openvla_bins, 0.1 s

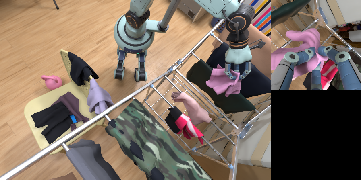R 453 -64 649, 36 73 58, -36 69 -63, 3, tips 0 -6 147, 8 7 148, -10 7 147. Camera 1552, 10 -33 -94

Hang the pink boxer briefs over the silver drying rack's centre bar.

132 136 135 128 128 128 66 128 128 128 128 128 128 128 128 128
